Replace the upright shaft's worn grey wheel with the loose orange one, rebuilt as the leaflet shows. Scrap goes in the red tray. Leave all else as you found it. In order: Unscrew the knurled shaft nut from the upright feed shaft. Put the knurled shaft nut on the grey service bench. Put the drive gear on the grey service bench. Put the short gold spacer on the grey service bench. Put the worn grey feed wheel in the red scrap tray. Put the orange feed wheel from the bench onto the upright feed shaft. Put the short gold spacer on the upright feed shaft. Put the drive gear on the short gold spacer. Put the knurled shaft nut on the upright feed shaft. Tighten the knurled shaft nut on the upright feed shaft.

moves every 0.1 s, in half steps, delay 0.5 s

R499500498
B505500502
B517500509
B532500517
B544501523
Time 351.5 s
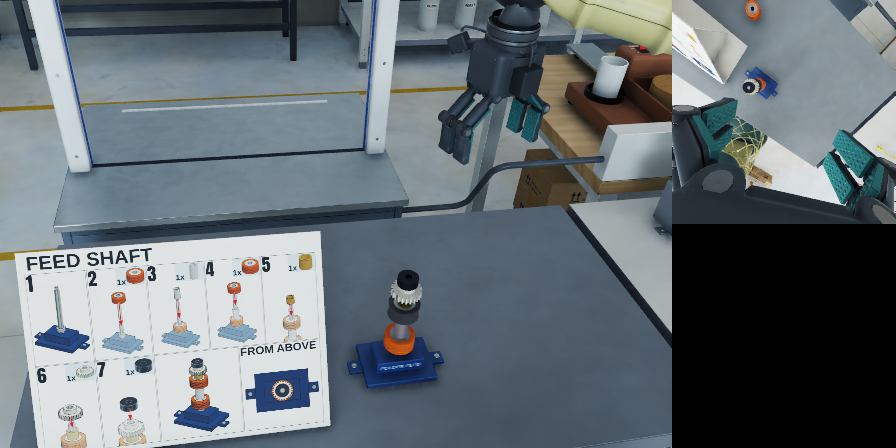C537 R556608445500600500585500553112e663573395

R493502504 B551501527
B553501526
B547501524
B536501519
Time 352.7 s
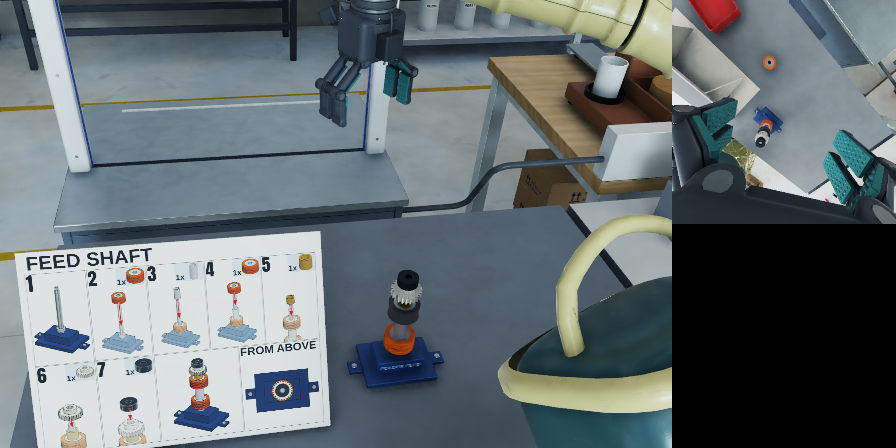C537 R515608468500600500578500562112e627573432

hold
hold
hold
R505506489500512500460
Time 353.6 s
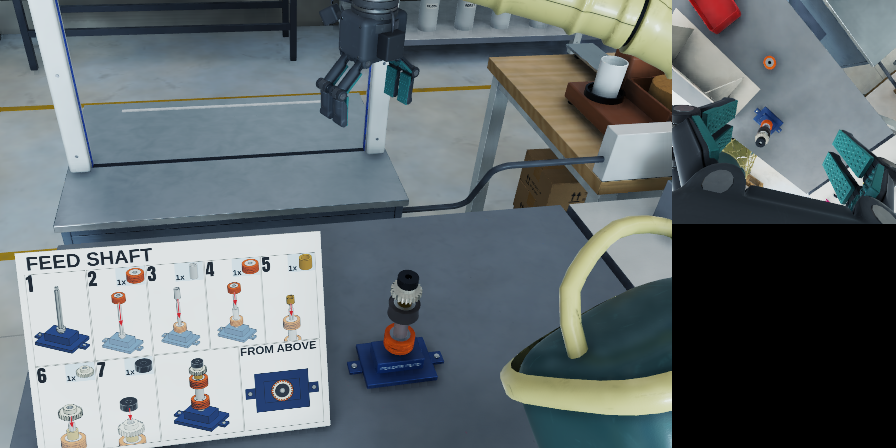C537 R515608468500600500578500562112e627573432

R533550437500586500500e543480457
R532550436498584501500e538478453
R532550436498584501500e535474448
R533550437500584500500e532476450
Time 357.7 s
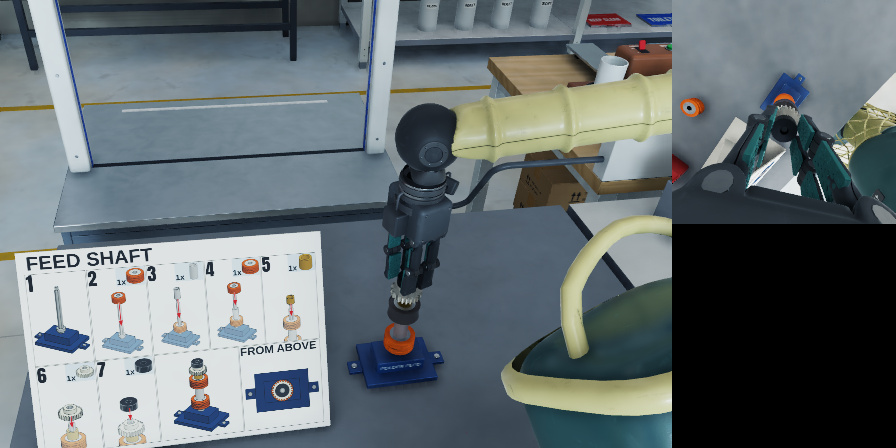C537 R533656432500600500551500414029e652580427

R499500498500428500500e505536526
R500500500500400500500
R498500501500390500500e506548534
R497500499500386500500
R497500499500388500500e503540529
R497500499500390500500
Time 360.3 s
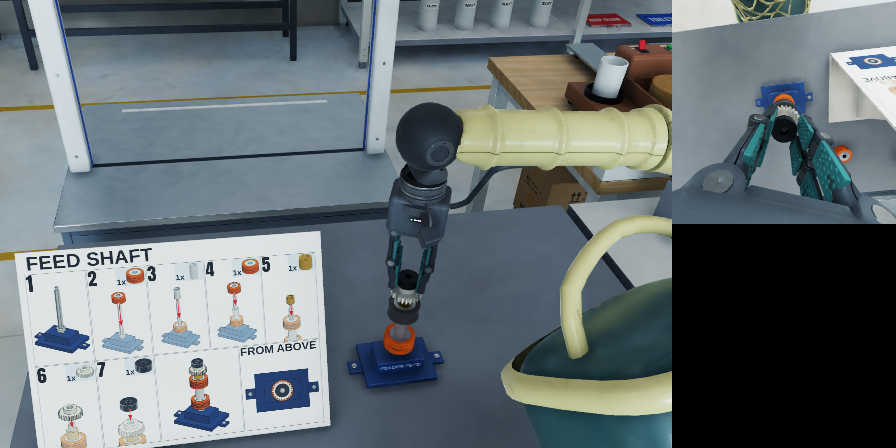C537 R533656432500600500400500502028e651614449

R497500499500414500500
R497500499500456500500
hold
hold
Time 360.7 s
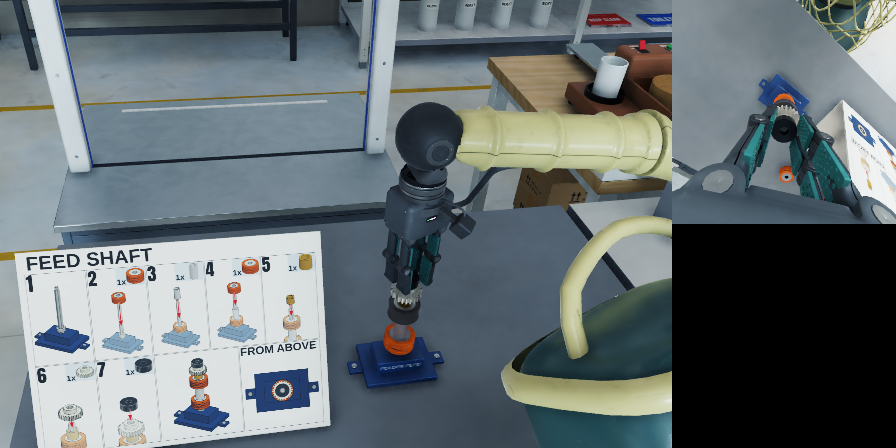C537 R533656432500600500428500431028e650618451

R499500498500510500515
R499500498500522500500
R499500498500554500500e503496498
R500500500500588500500
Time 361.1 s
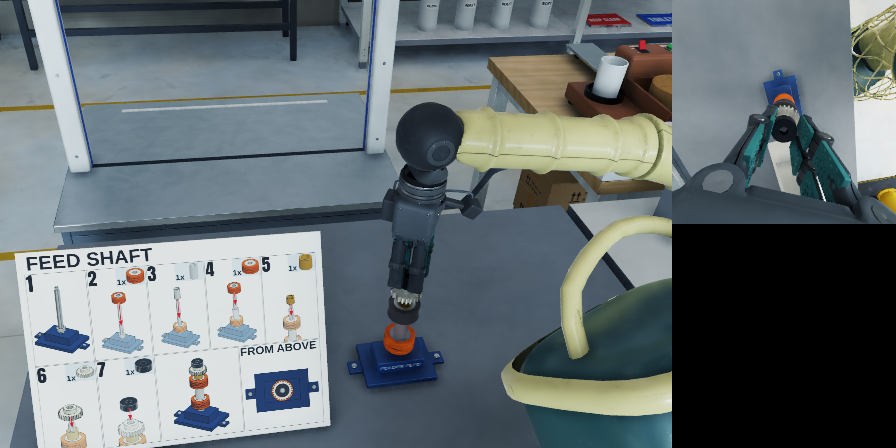C537 R533656432500600500469500405028e649620452

R500500500500602500500e504486492
R499498498501604502500
R499498498500604500500
R499498498500604500500e502482492
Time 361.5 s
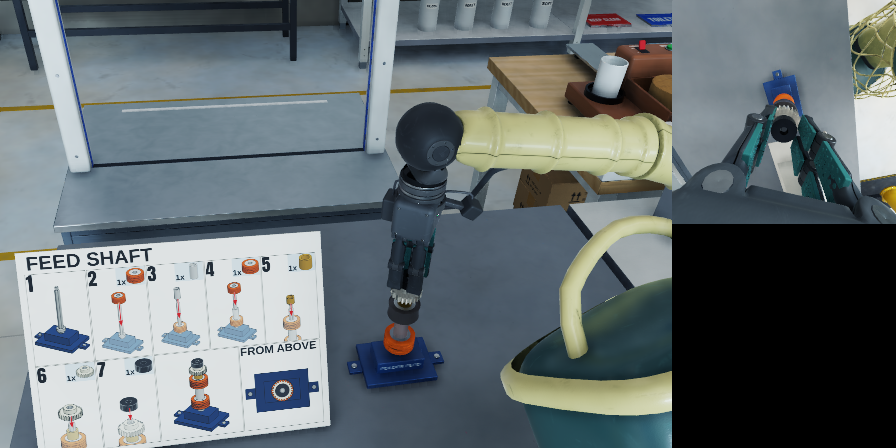C537 R533656432500600500463500407040e650619452

R497500499500604500500
R499502498500606500500
R499498498500606500500e503482491
R499498498500604500500
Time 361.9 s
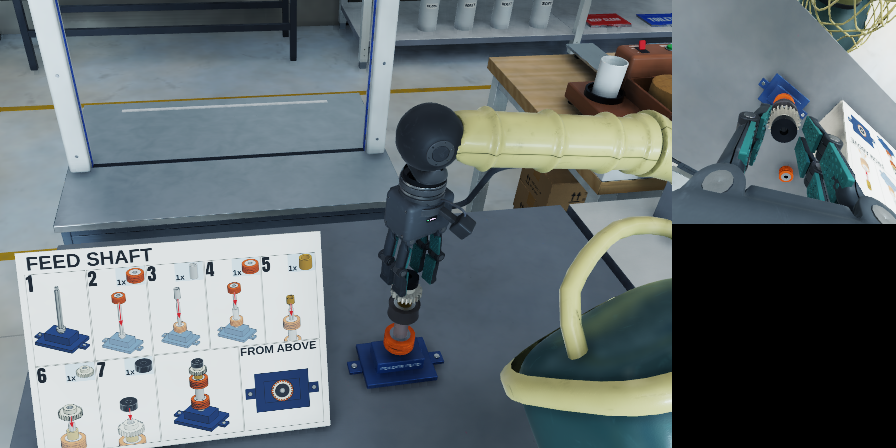C537 R533656432500600500407500463043e651615450

R500500500500604500500
R500500500500604500500e505480489
R499498498500604500500
R499498498500604500500e504480488
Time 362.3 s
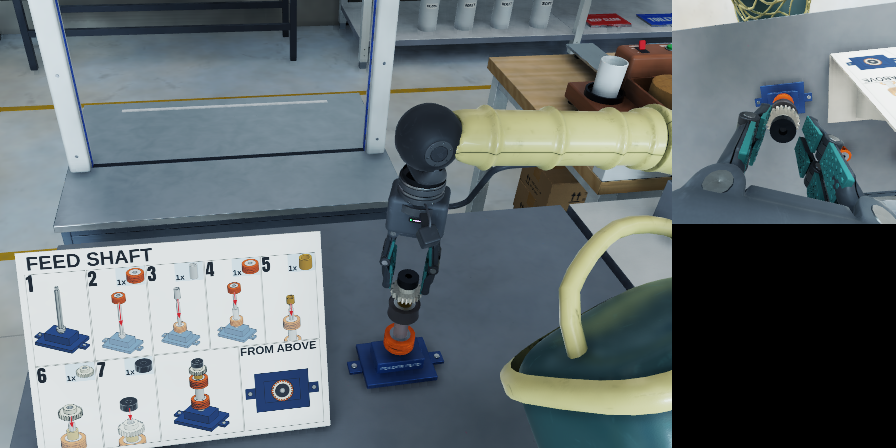C537 R533656432500600500405500531043e651612448

R499500498500604500500
R500500500500604500500e503478486
R500498500500606500500
R499500498500604500500e502474484
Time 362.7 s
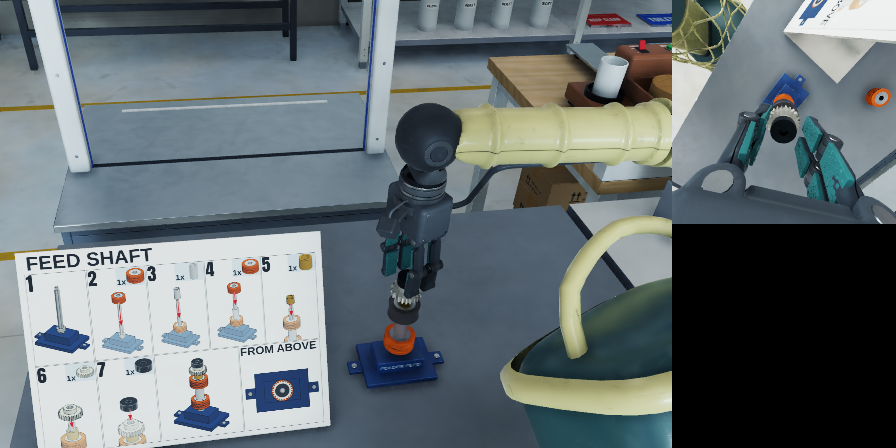C537 R533656432500600500454500589043e652608446

R499498498500604500500
R499500498500604500500e502472482
R500500500500604500500
R500500500500606500500e501470480
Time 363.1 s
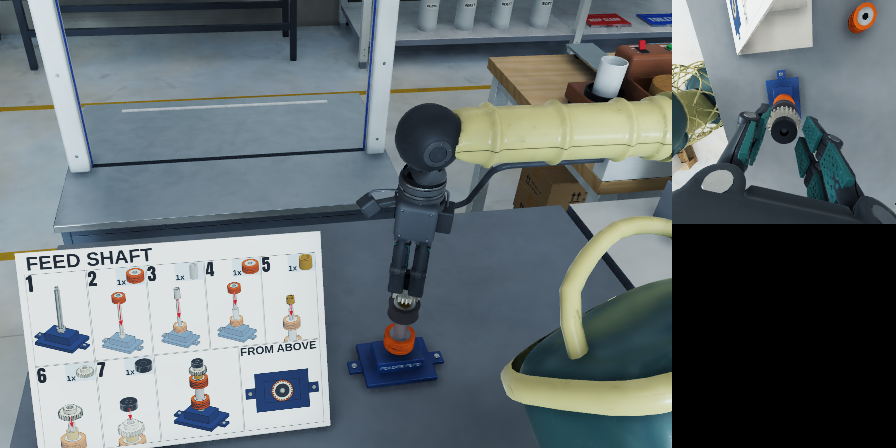C537 R533656432500600500531500595043e653603443

R499498498500608500500
R499498498500610500500e498464475
R499498498500610500500
R500500500500610500500e496460469
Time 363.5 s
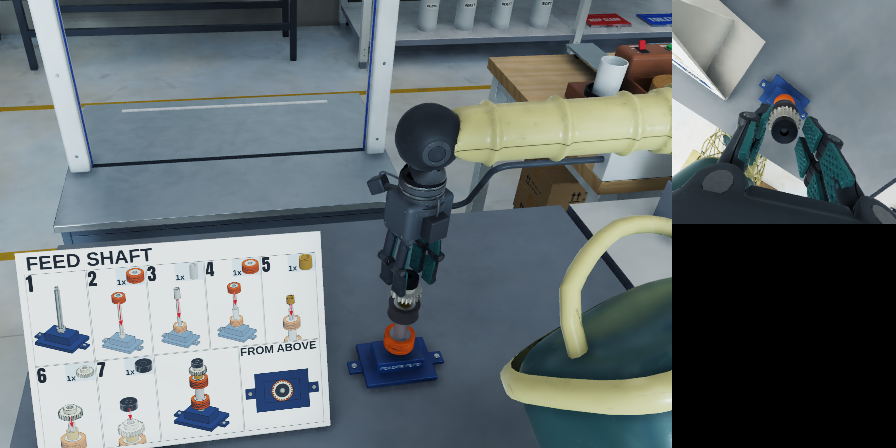C537 R533656432500600500589500545043e653596439

R500500500500602500500
R499500498500564500500e497476481
R499498498
hold
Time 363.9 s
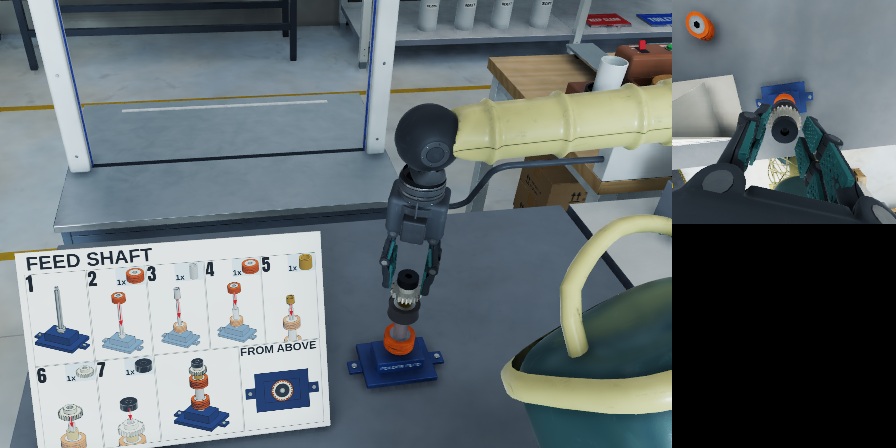C537 R533656432500600500594500466043e653589434

hold
R499498498502492499477
R499498498502478499500
R499500498500444500500e506526520
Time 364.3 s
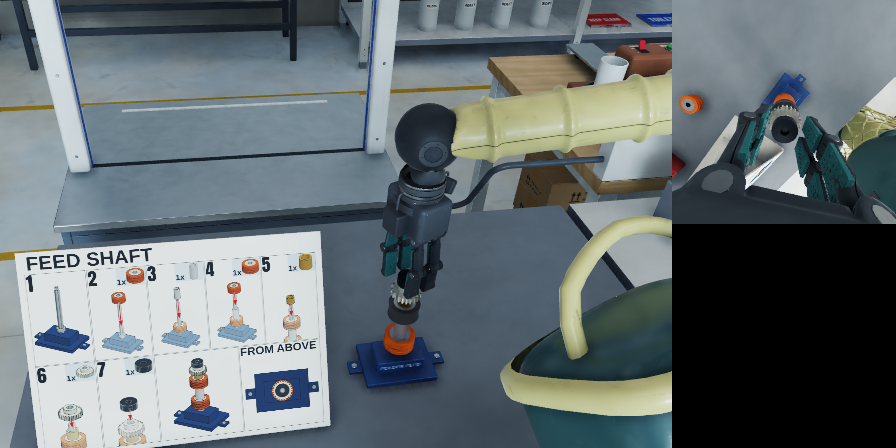C537 R533656432500600500550500414043e652581428

R500500500500410500500
R498500501500392500500e506546534
R497500499500388500500
R497500499500388500500e503542529
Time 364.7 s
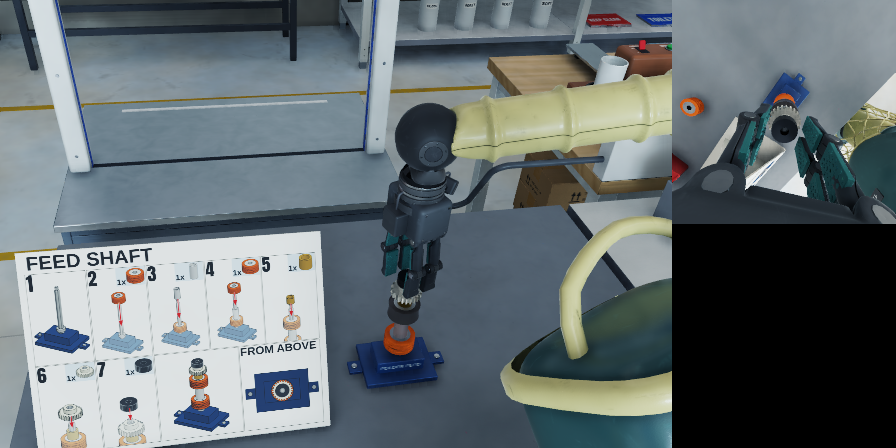C537 R533656432500600500552500415041e652581428

R497500499500390500500
R497500499500392500500e502538525
R497500499500394500500
R497500499500394500500
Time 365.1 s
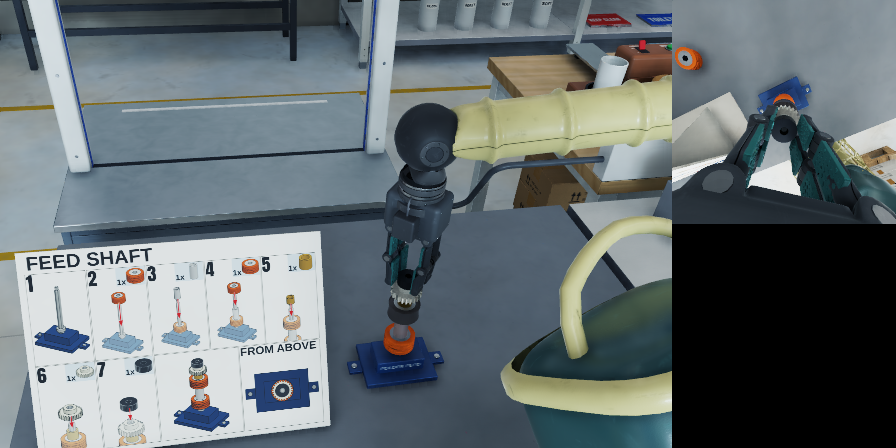C537 R533656432501600500591499457029e653588433

R497500499500394500500e499530520
R497500499500394500500
R497500499500394500500
R497500499500394500500e497528517
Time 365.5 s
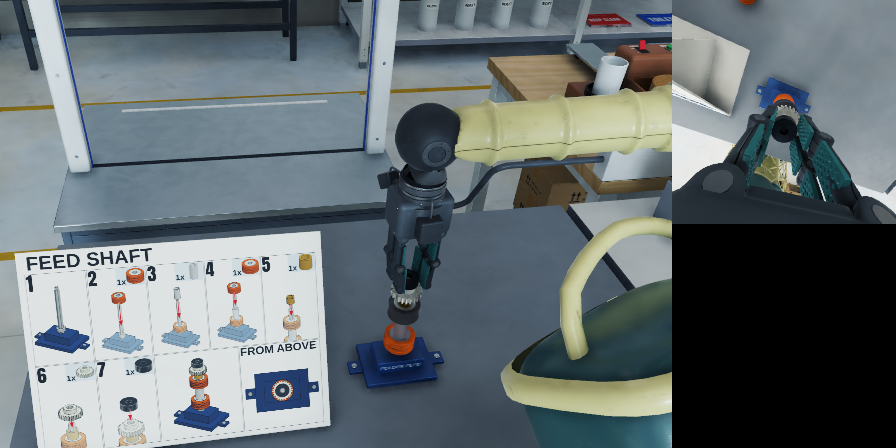C537 R533656432500600500593499537028e653596439

R497500499500394500500
R497500499500394500500
R497500499500394500500e498526516
R497500499500394500500
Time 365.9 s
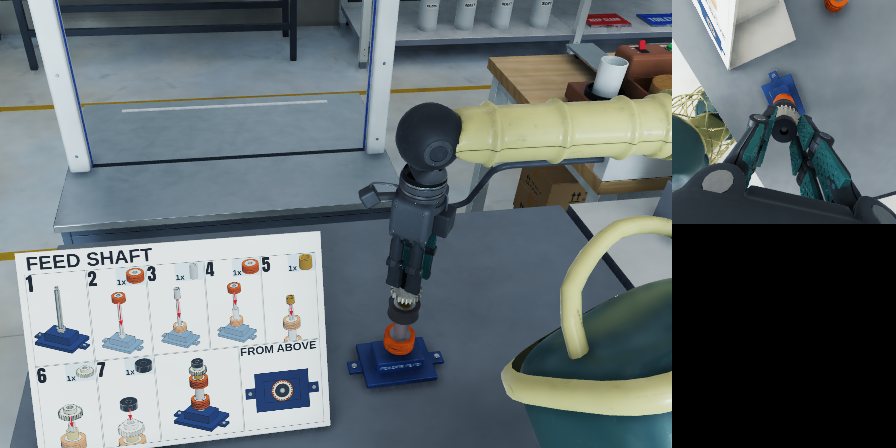C537 R533656432500600500529500596028e653603443

R497500499500394500500
R497500499500394500500e494524513
R497500499500394500500
R497500499500394500500
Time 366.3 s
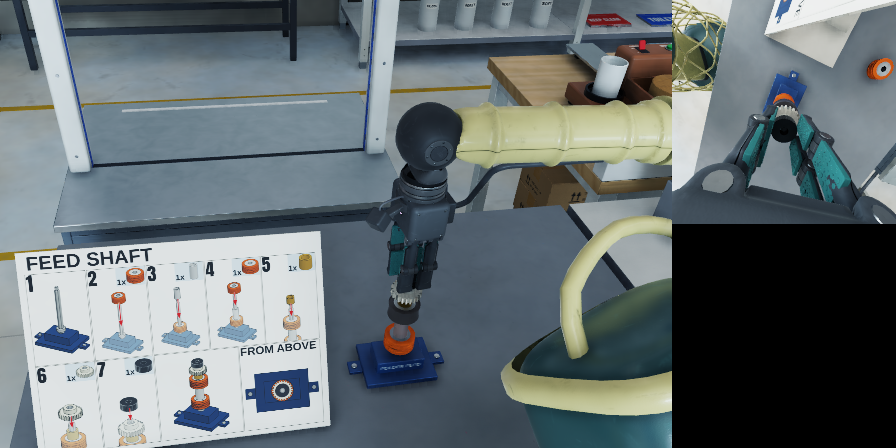C537 R533656432500600500462500593028e652607445

R497500499500394500500e497518509
R497500499500394500500
R499500498500396500500e495522511
R499500498500394500500
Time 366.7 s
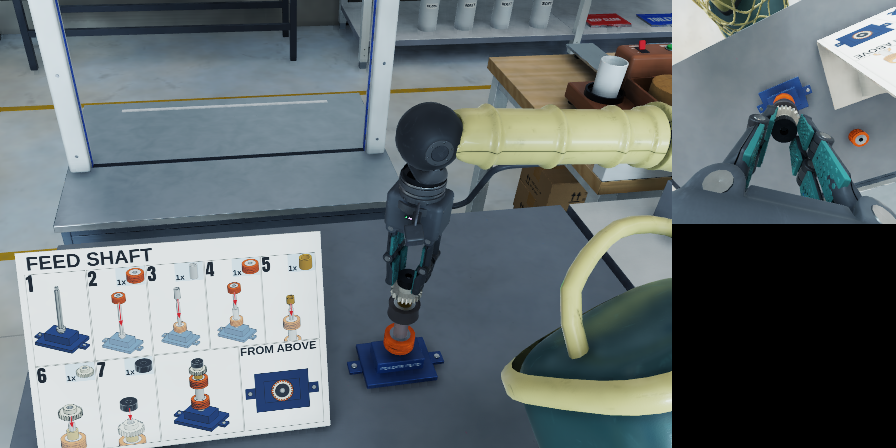C537 R533656432500600500404500529028e651613449

R499500498500394500500
R499500498500402500500e497518509
R497502499500438500500
hold
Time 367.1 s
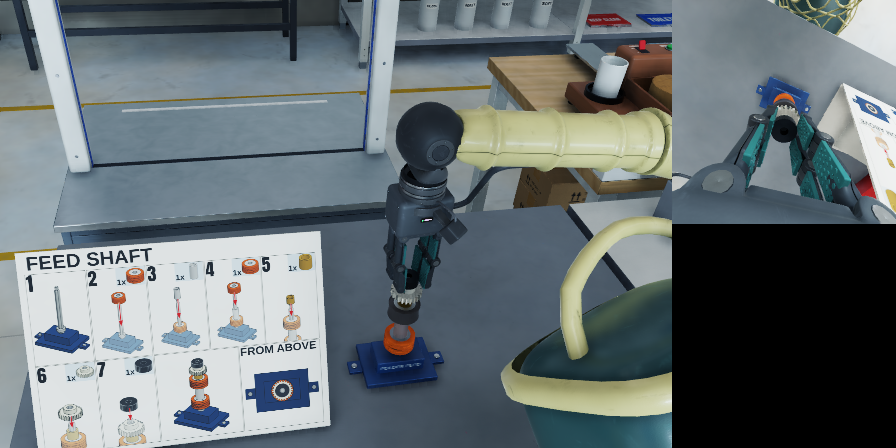C537 R533656432500600500408500462028e650616450

hold
hold
R499502498500508500514
R499502498500522500500
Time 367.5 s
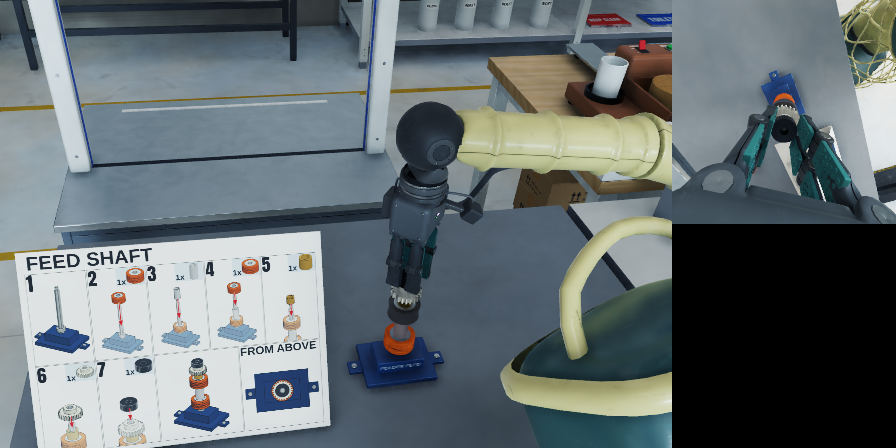C537 R533656432500600500460500408028e650620452

R500500500500556500500
R500498500500588500500e503486493
R499498498500602500500
R499500498500604500500
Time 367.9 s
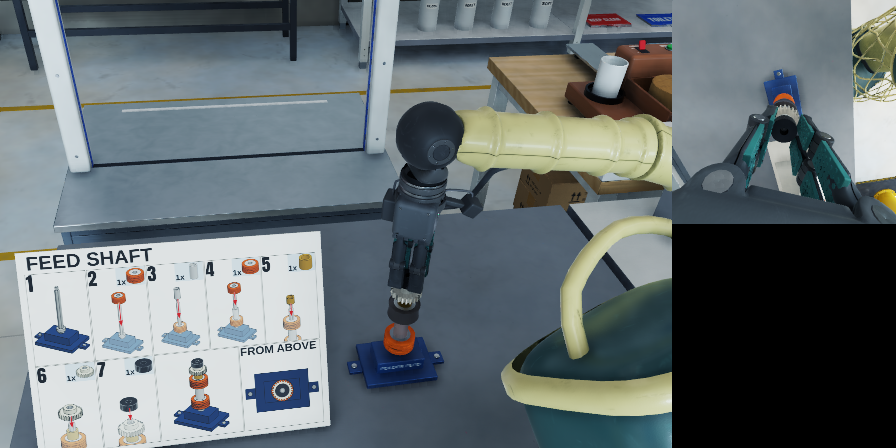C537 R533656432500600500470500405028e649620452

R499498498500604500500e502484492
R499498498500604500500
R498500501500604500500
R499498498500604500500e503482491
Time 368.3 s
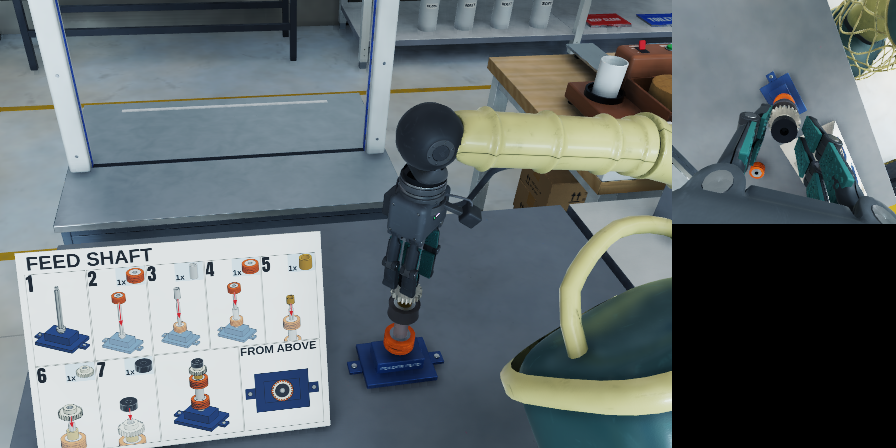C537 R533656432500600500435500424043e650618452

R501498497500604500500
R500500500500604500500
R500500500500604500500e502480489
R499498498500604500500
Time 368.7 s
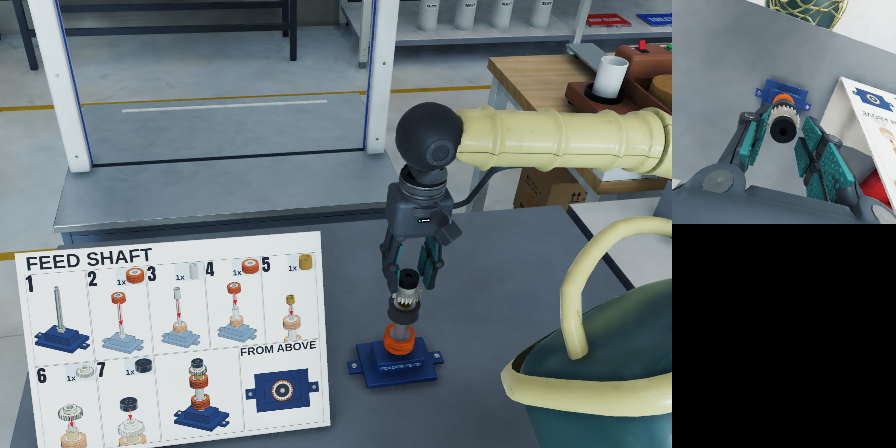C537 R533656432500600499400500492043e651615450

R499498498500604500500e502480489
R499498498500604500500
R499500498500606500500e501478487
R500500500500604500500
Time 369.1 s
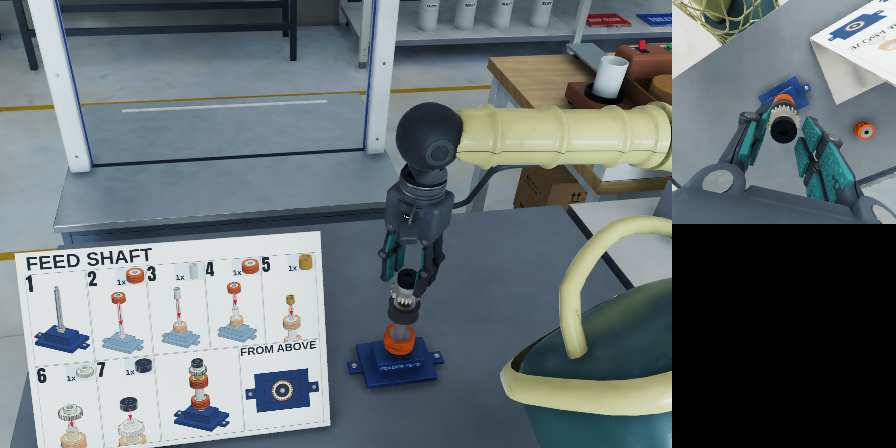C537 R533656432500600500424500565043e652610447

R500500500500604500500
R499498498500604500500e502474484
R499498498500604500500
R498500501500604500500e501474483
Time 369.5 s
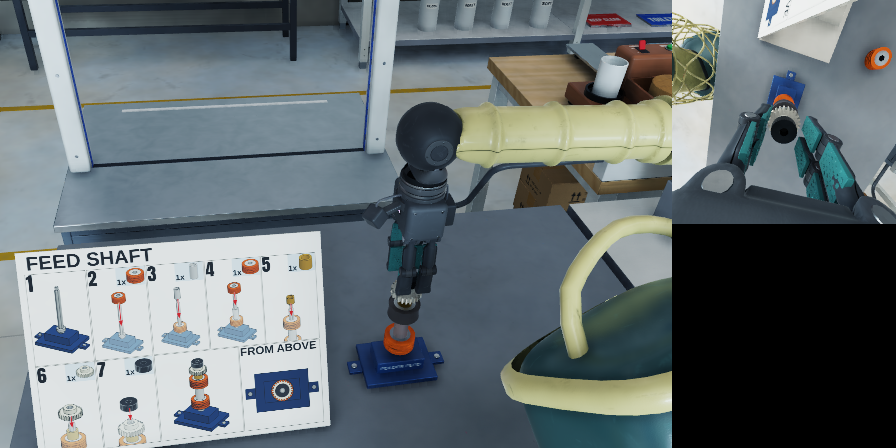C537 R533656432500600500502500600043e653604444

R499498498500604500500
R499498498500606500500e501470480
R499498498500610500500
R500500500500610500500e500464474
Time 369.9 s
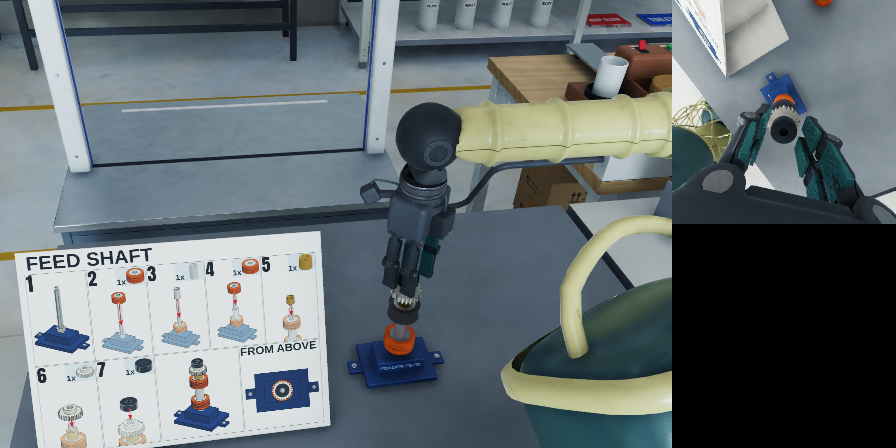C537 R533656432500600500565500576043e653600441

R499500498500610500500
R499500498500608500500e497460471
R499498498500602500500
R500498500501564502500e499476481
